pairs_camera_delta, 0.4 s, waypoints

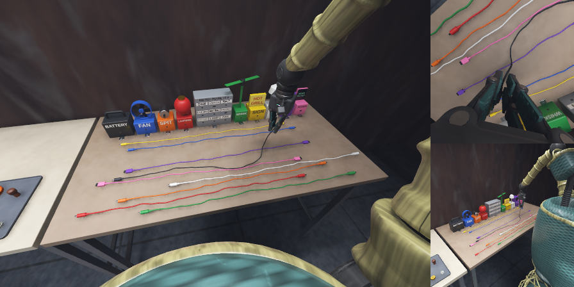R 252 -74 722, 3 69 72, -80 -41 43, 11. Base. Head -13 44. Camera 590, 0 -71 -70

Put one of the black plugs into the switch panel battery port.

position x=-132 y=+10 z=+20 rotation rx=-0.2 ry=-20.4 rz=-19.6 grip=-11 | base forward=+0 left=+0 turn_left=+0.0
